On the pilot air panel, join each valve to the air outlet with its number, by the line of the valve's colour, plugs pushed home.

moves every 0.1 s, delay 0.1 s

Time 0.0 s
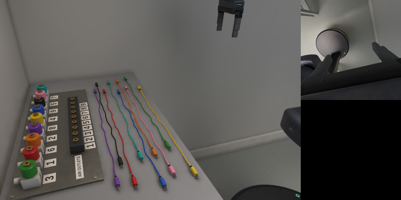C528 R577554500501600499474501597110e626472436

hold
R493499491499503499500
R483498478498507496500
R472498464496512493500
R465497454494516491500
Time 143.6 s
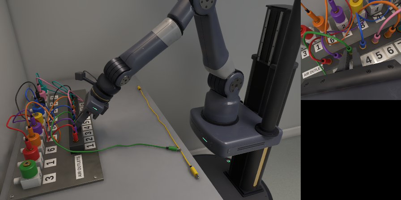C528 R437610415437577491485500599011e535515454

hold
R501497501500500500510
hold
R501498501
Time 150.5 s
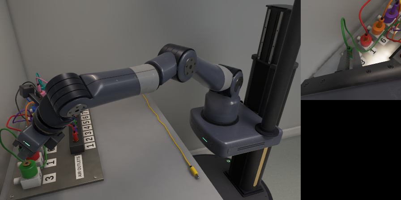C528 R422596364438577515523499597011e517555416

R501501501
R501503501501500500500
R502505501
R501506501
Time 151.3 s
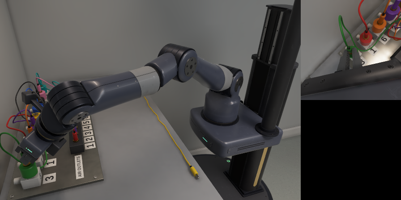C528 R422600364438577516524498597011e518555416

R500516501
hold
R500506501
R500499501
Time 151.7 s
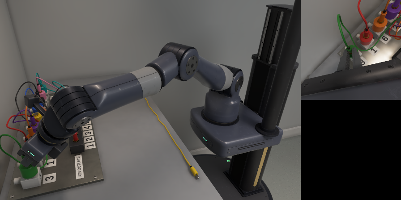C528 R423601364436575516524499597011e518554416

R500497501
hold
hold
R501497501499500500510
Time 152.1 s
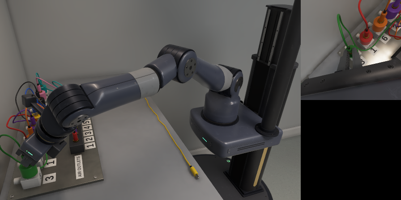C528 R422601364439577516524498597011e517555416

hold
R501497501500500501500
hold
R505493500501499499500
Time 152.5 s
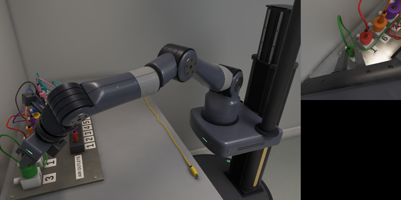C528 R423600364438577516524499597021e518554416

R515481498503496497500
R526468495505493495500
R535458493507492493500
R539455500510489491500
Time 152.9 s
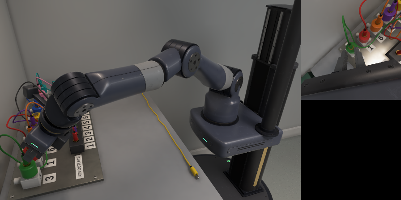C528 R428593363440579516518494598021e521550416

R541459514512486488500
R539468532514484487500
R533483550515483486500
R528495562515483485500
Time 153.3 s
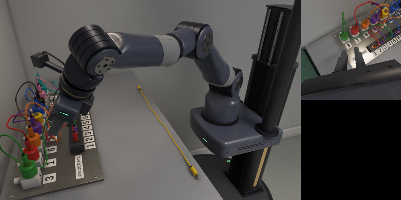C528 R445576368450584519495475597021e529536421

R524500566514483486500
R524501564514483486500
R524500566515483486500
R523501565515483486500
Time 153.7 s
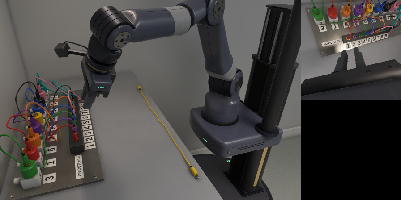C528 R457575395462589527463459584021e539518439

R522502564514484486500
R522503564514484486500
R522506564515483486500
R522510563515483486500
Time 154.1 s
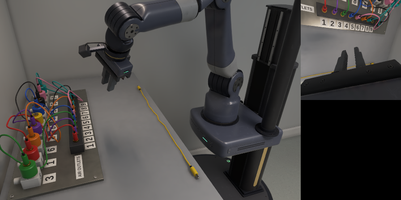C528 R467576424473589537435454561021e548510454

R522513562515483486500
R521516561515483487500
R520520561515483487500
R520523560515483486500
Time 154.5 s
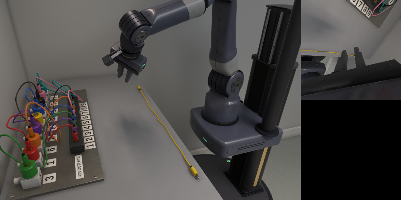C528 R476582451479584550414460530021e556505464

R519524558515483486500
R519525558515483487500
R519526556515484487500
R515528553514484487500
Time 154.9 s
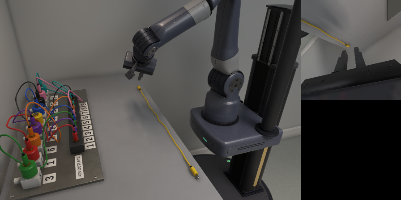C528 R485592477481575563403476499021e562504469

R508532549513485488500
R502531539510488491500
R497529528508491493500
R495521517505494496500
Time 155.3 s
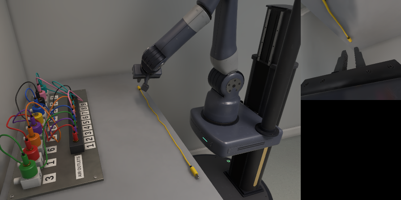C528 R489605497478567571403496475021e558505470

R497510507502497498500
hold
hold
hold
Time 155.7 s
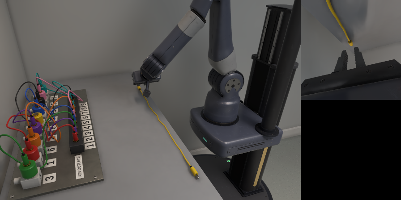C528 R488611502477564573405502469021e551506470

hold
hold
R499500500
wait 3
R498507508
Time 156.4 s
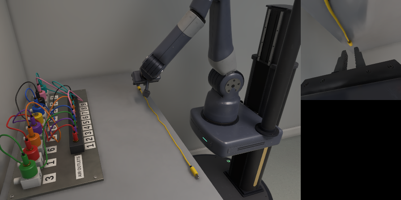C528 R488611502477564573405501469021e551506470

R496514515
R495515516
R495513514
R496509511
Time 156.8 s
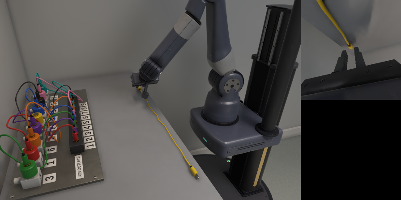C528 R487615506477564573405501469021e546508471

R498506508500500500479
R499503504
R500501502
hold
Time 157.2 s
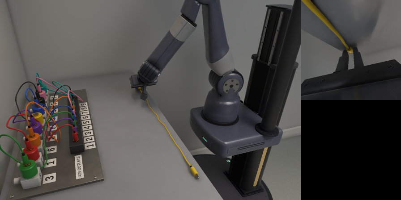C528 R485619510477564573405501469015e542509472

R500498500499501501500
R499485499496503503500
R496470497493507505500
R490462491487512508500
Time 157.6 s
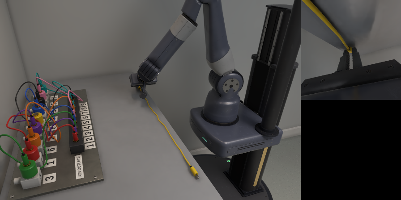C528 R485616510477566572404499471011e545508472

R482459484483516511500
R478460480481518512500
R476464479481517512500
R476465479480517513500
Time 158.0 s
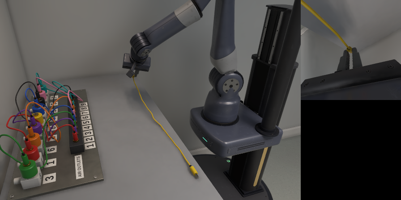C528 R478599503482578559402480496011e557505474

R476465478480518513500
R475467478480518512500
R474472477481517512500
R473477476481518513500
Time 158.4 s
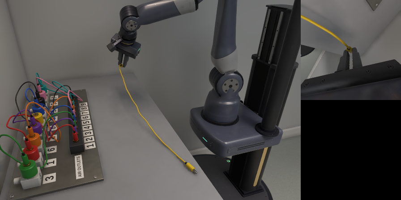C528 R467584493479590539411466530011e559504474

R472483475480518513500
R470489475480517512500
R469494475480517512500
R468501473481517513500
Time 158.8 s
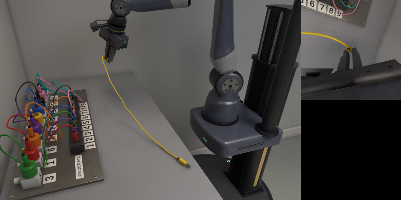C528 R456577483471593521428464559011e555505474

R467505472481517513500
R465510471480517513500
R464513471480517513500
R465516470480517513500
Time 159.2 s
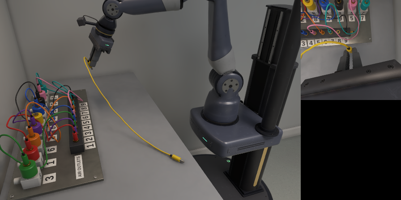C528 R440578470455589502457477587011e548507474

R468518472482516512500
R476525480487512509500
R486531489492507506500
R494531496496503503500
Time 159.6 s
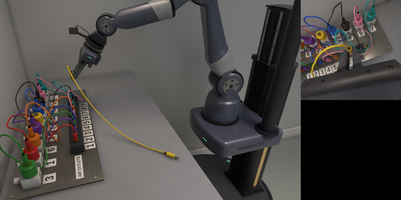C528 R426587458440580492481496598011e539510471

R498529498498501501500
R499528499499501501500
R500524500499501501500
R501514500
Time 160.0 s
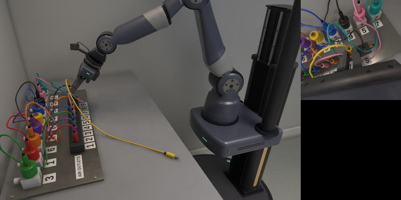C528 R423600457438578491485500599011e533513470

R501504501
hold
hold
hold
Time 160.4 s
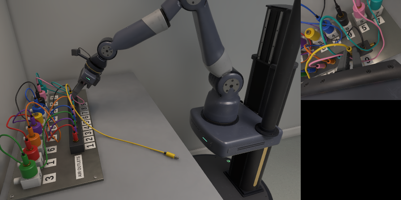C528 R423604457437577491485500599011e532514470

hold
R501502500499500500500
R501504500
R501505501499500500500
R501506501
R500509500
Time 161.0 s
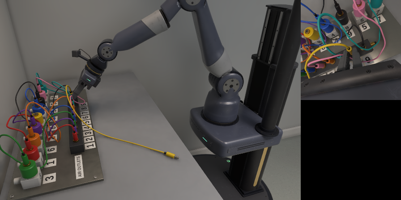C528 R424605457437577490485501599011e531514470

R500512500
R500515500
R500517500
R500514500
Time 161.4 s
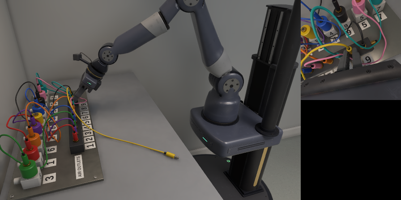C528 R424609457437577489485502599011e529515470

R500512500
R500505500
R500499500
R501497500
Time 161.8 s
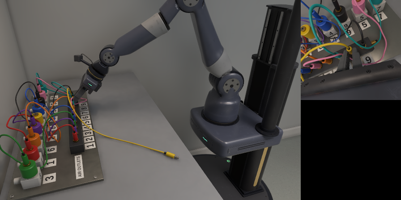C528 R424609457436576489485501599011e529515470

hold
hold
R501497500500500500510
hold
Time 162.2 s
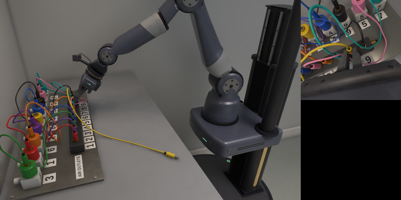C528 R424609457438578490485501599011e529515470

hold
hold
R506493502499500499500
R516481503499501497500
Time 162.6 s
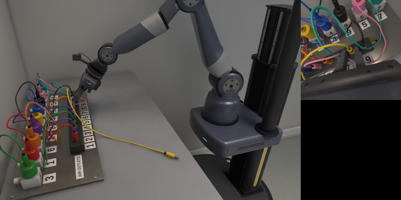C528 R424609457438577490485501599021e529515470

R526467505499502495500
R534459505499502493500
R538454505499502492500
R540454504499503490500
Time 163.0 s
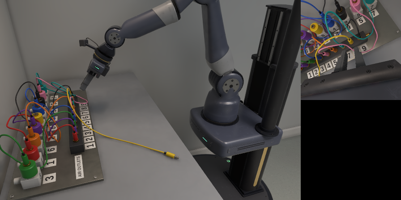C528 R436593458444582490488504599021e542509472

R542461495498504486500
R545469480496506481500
R544483467496507477500
R542497457496508473500
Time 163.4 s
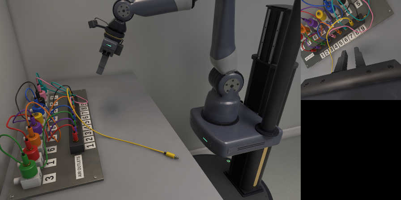C528 R455578453464593490497510599021e557505473

R539509453495508472500
R537516454495508472500
R537520455495508472500
R537523454495509472500
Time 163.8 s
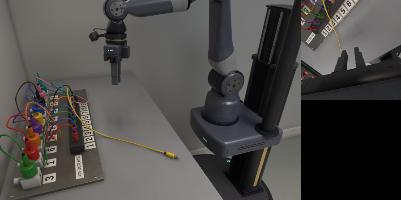C528 R472582434502599486515514598021e551506468

R536524454495509472500
R536525455495508471500
R535525456494508472500
R536526456494508472500
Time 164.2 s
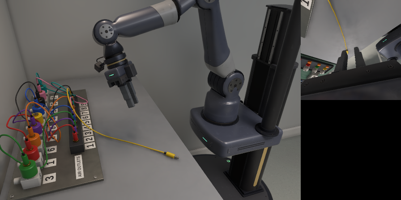C528 R488592414540589477533510594021e539511460

R535528461495508475500
R533532467496507479500
R528531476497505485500
R522527484498503489500
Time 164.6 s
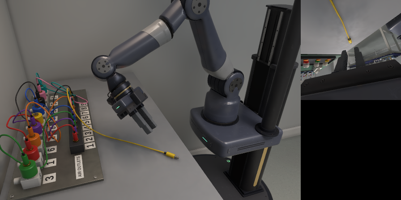C528 R501603400562571468544503590021e529518452

R514518493499502494500
R506508498499501498500
hold
hold
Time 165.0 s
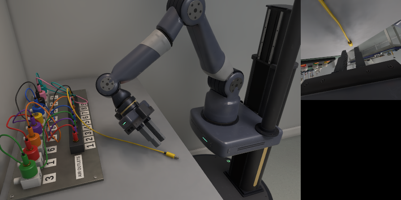C528 R507611395569563464547500588021e525522448

R507506497500501500500
R514512493500502500500
R516514492500502500500
R514513493
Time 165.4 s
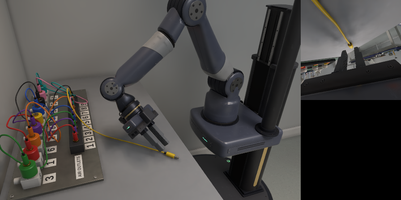C528 R511615393568563463548500588021e526522447

R511509495500501500500
R508506496500501501479
R504503499
hold
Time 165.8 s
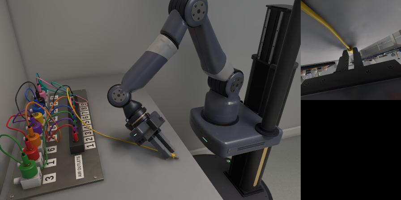C528 R515619391567564462549500587012e527522445

R501500501
R500497501
R497485500502500503500
R491471499504500507500
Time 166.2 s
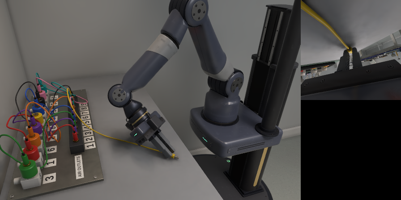C528 R515618391567564462550500587011e527522445

R475466498507500512500
R458468497509500515500
R448471496510500517500
R443473495511500518500
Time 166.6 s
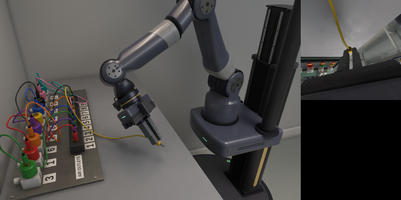C528 R501604389553580471549499587011e533518448

R444475495511501518500
R443474495510501518500
R444474495510500518500
R445475495510500518500
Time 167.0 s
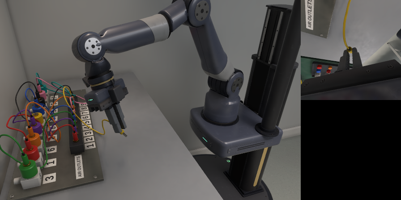C528 R479594387532593483550499586011e529522444

R446476496510500517500
R447477497510500517500
R448480504511500518500
R449482513511500519500
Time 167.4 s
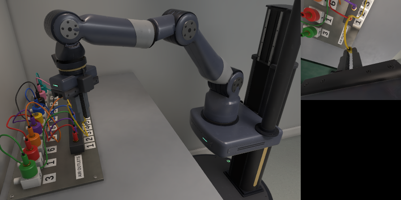C528 R452582385503600500551499586011e519534435

R449488525511500519500
R450496533512500519500
R449503540512500519500
R450509544510500517500
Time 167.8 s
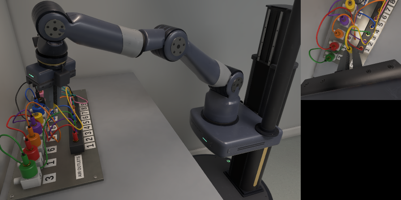C528 R429578396475595517552499585011e512544432

R456512547509500516500
R461514550509500515500
R469519542508500513500
R474527532507500511500
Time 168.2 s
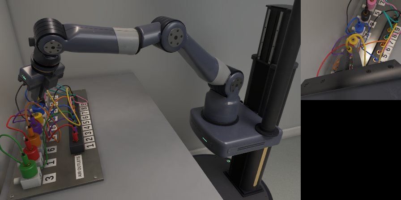C528 R410584416454584529553499585011e511540439

R482528517505499507500
R490527506502499504500
R496518501
hold
